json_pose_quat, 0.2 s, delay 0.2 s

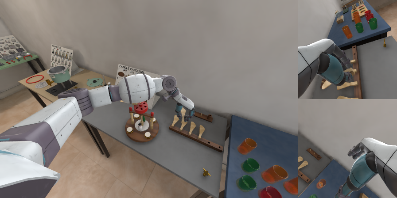R 560 -410 1332, 0 0 -100, 100 0 0, 119, tips 21 -13 152, 30 130 154, 6 130 155. L 629 -26 967, -8 -6 -100, -9 99 -5, 8, tips 21 -45 153, 32 -73 154, 8 -73 154. Base. Head 18 42. Camera 106 26 1555, 71 23 -67, 31 -95 0
{"right": {"position": [0.560, -0.410, 1.332], "rotation": [0.000, -0.707, -0.708, -0.002], "gripper": 0.119, "thumb": [0.021, -0.013, 0.152], "index": [0.030, 0.130, 0.154], "middle": [0.006, 0.130, 0.155]}, "left": {"position": [0.629, -0.026, 0.967], "rotation": [0.042, 0.045, -0.998, 0.026], "gripper": 0.008, "thumb": [0.021, -0.045, 0.153], "index": [0.032, -0.073, 0.154], "middle": [0.008, -0.073, 0.154]}, "base": [0.000, 0.000, 0.000], "head": [0.315, 0.733]}

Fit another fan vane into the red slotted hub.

{"right": {"rotation": [0.000, -0.707, -0.707, -0.001]}, "left": {"position": [0.632, 0.067, 1.012], "rotation": [0.038, 0.112, -0.992, 0.033], "gripper": 0.000, "thumb": [0.024, -0.076, 0.140], "index": [0.031, -0.058, 0.148], "middle": [0.007, -0.058, 0.147]}}
